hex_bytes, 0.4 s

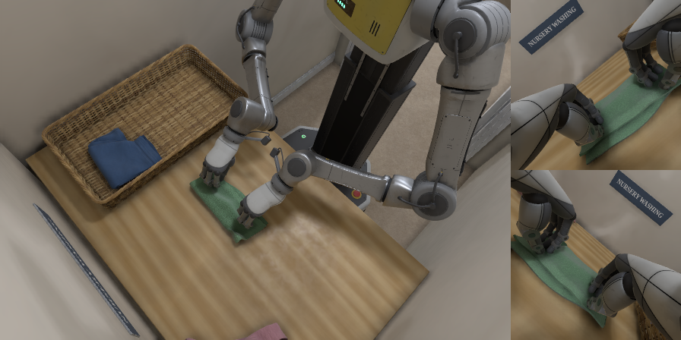R -54 1062 510, -12 98 -15, -60 -19 -78, 8, tips 17 38 134, 25 62 135, 6 63 135, -11 63 131. L 40 1061 399, -15 98 -11, 79 19 58, 3, tips 17 -43 133, 25 -61 135, 6 -62 135, -11 -63 131. Base. Camera 1089, 5 89 46, 100 -6 0

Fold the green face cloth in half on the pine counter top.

8027F184A800800800EC9800800800800800800800800800800800800800811845800800800EBF8088177FD800800800800800800800800800800800800
